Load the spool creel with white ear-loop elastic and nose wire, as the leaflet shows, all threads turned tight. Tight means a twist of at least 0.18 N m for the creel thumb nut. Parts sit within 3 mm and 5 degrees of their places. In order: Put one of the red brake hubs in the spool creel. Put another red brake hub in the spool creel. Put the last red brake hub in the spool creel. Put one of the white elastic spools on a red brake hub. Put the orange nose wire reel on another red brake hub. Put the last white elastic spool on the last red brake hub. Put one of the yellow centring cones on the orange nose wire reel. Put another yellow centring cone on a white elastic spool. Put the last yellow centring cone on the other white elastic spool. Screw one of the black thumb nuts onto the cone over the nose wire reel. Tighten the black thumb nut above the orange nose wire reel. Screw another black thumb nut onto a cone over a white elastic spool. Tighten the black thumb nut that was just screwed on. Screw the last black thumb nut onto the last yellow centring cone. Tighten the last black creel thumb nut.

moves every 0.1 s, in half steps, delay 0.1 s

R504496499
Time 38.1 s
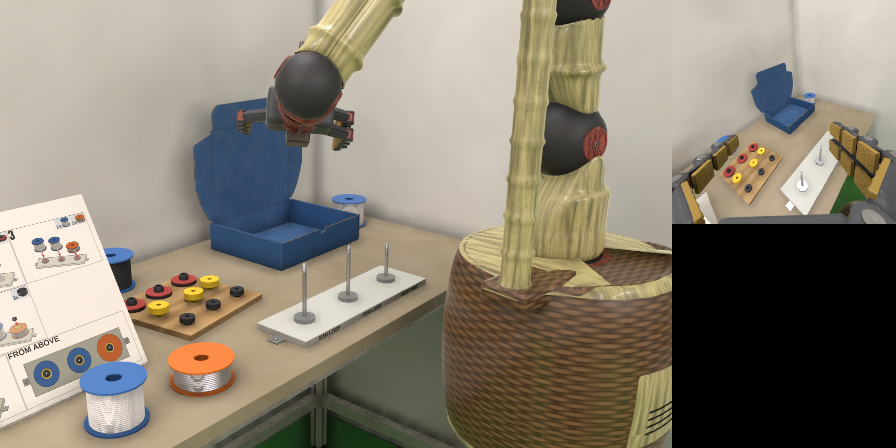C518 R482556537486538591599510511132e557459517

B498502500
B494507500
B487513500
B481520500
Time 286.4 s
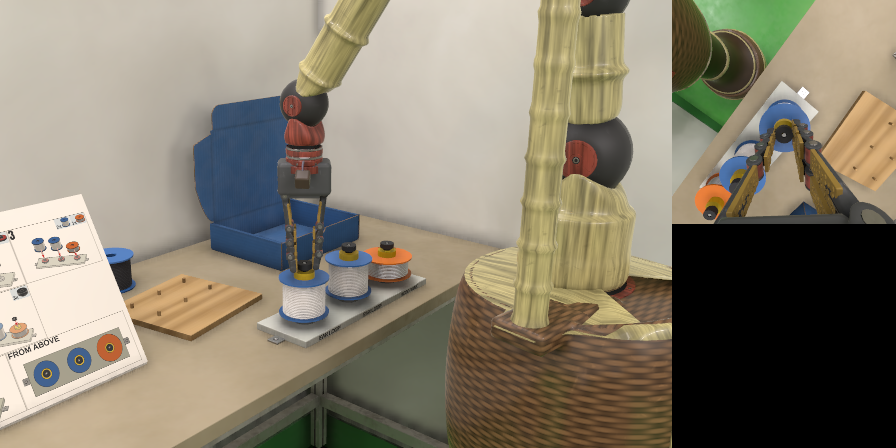C518 R486616557500600500400500492026e545465527

hold
hold
R502496500500518500500
R502496500500538500500
R502496500500550500500
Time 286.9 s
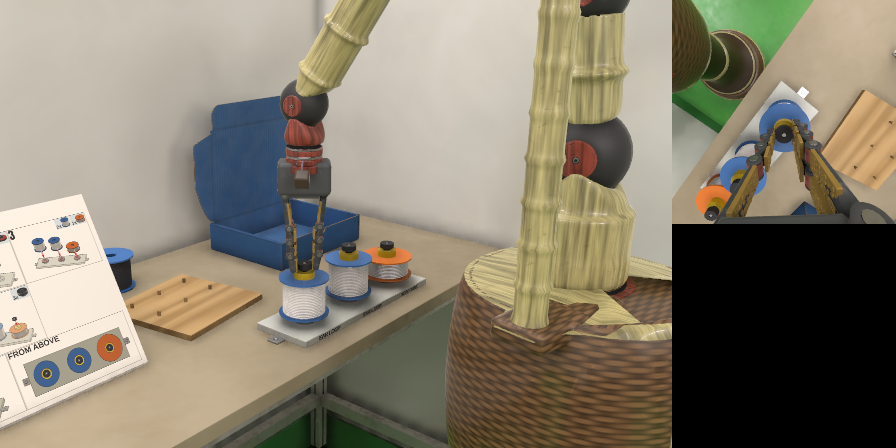C518 R486616557500600500400500499026e545465527

R502496500500550500500
R502496500500552500500
R502496500500552500500
R502496502500554502500
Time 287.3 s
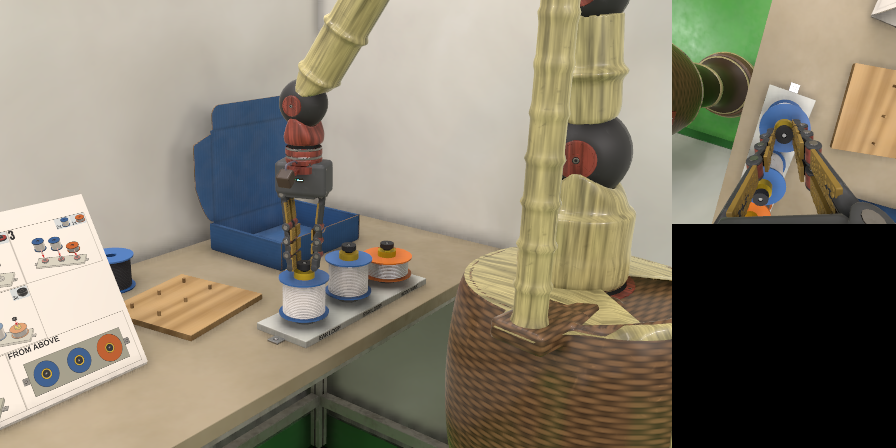C518 R486616557500600500405500533026e545465527

R502498502500550502513
R503496503500534502500
R502496502500514500500
hold
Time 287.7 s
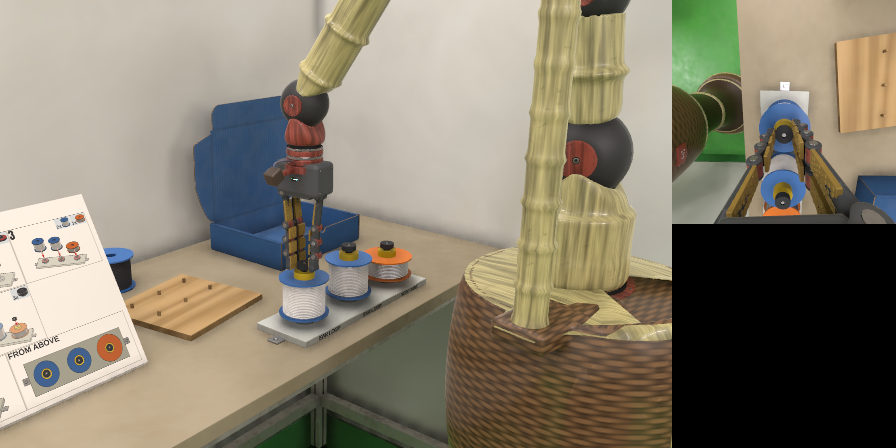C518 R486616557500600500418500557026e545465527

hold
R504498499
hold
hold
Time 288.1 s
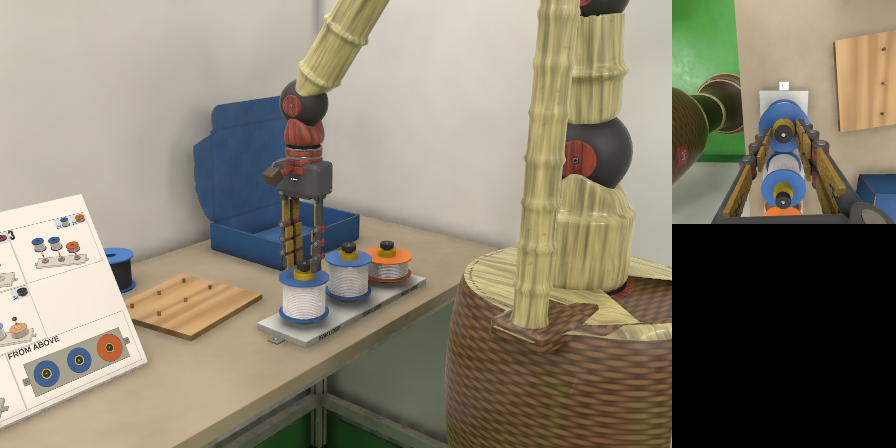C518 R486616557500600500418500558039e545465527

hold
R502486500e507506494
R502472500
R504452499
R508436498503500503540
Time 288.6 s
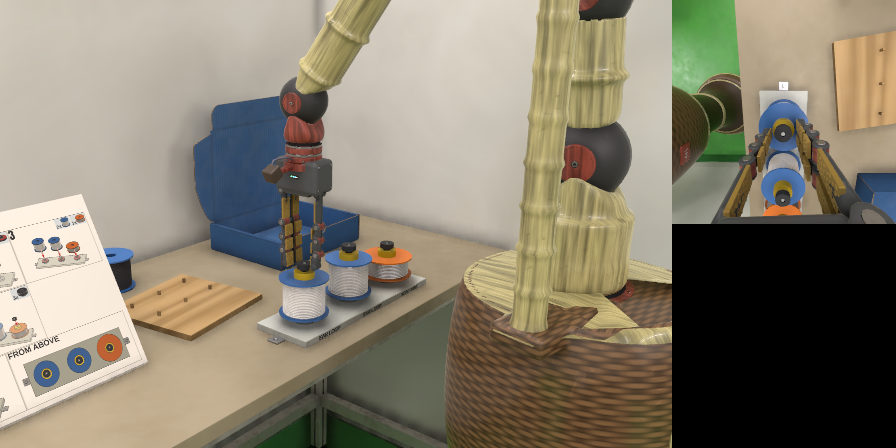C518 R486614557500600500418500558039e547466526

R519430492506500511540
R528426486511500520540
R537430482514500526540
R541436481514500528540
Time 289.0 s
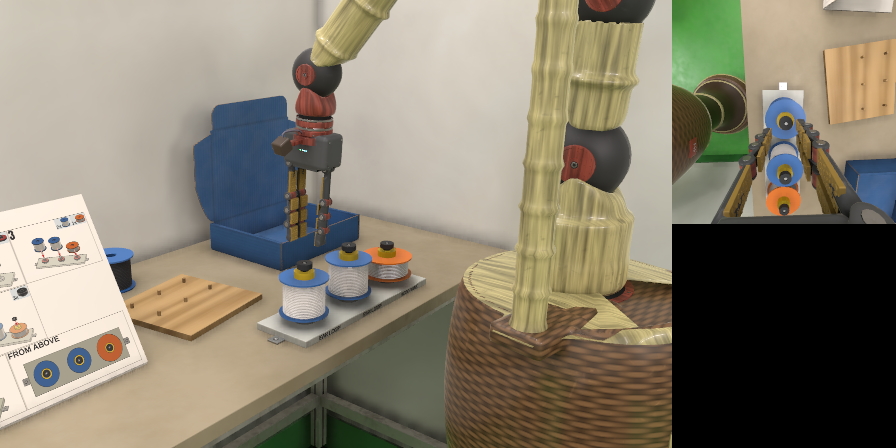C518 R488601556492600504419491557039e561458518

R541446481514500528540
R535450482514500526540
R528462486511500520535
R519472492507500513500
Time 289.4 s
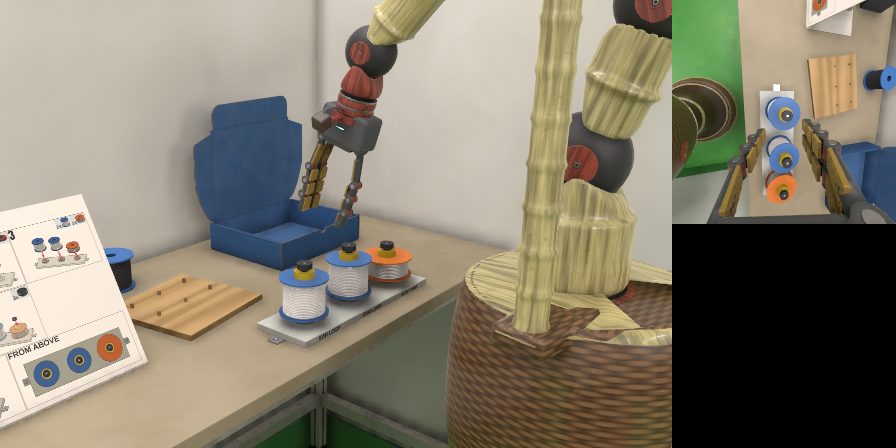C518 R496590552473595515423469555063e584453506

R510486498503500505500
R504492499500500502500
hold
hold
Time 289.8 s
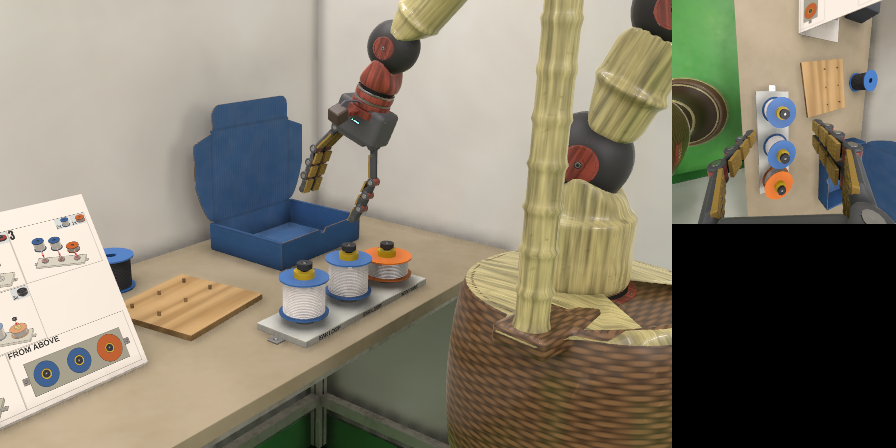C518 R498586551467593518425463554089e591453502

hold
hold
hold
hold
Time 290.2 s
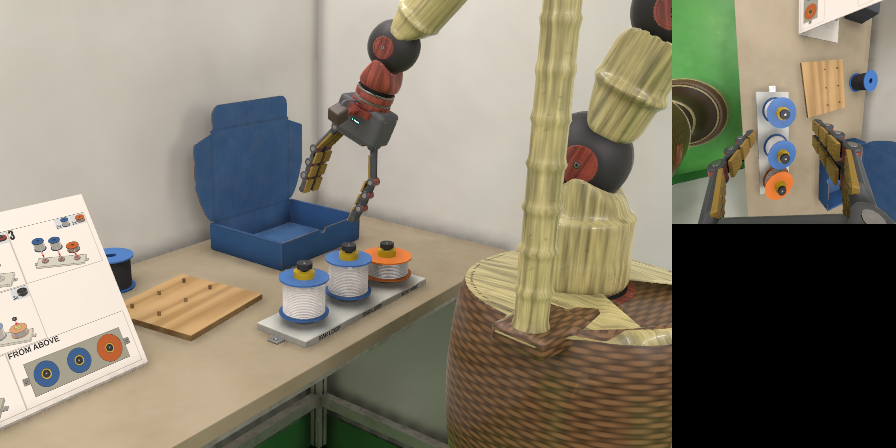C518 R498586551467593517425463554089e591453502

hold
hold
hold
hold
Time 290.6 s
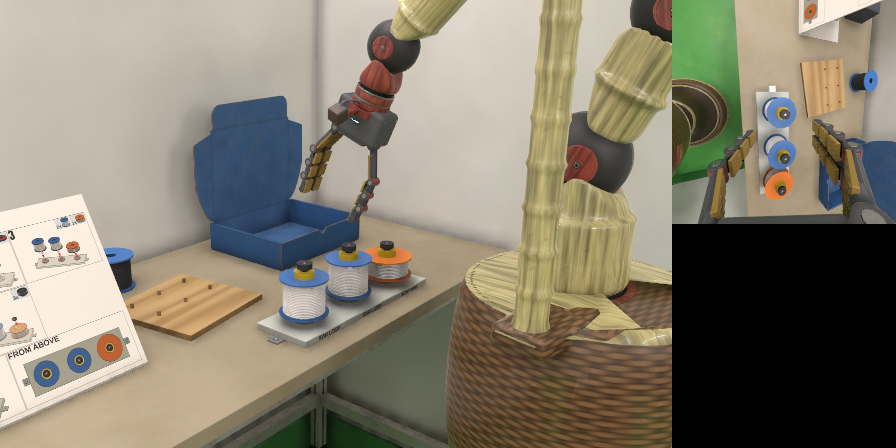C518 R498586551467593517425463554089e591453502

hold
hold
hold
hold
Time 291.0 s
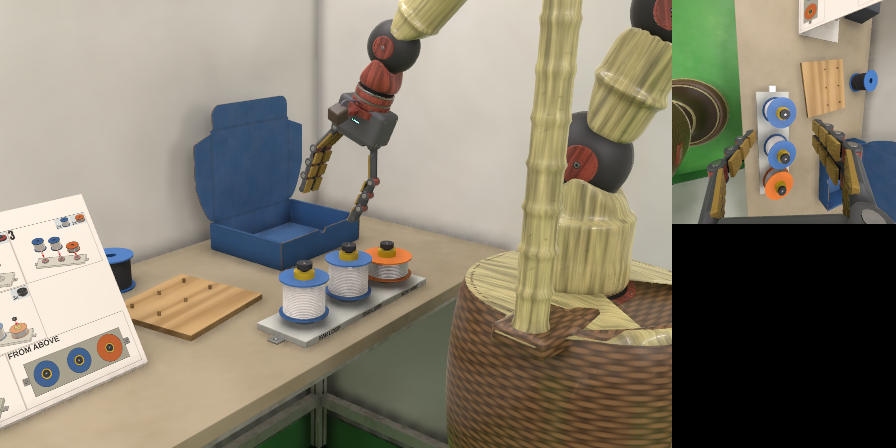C518 R498586551467593517425463554089e591453502

done
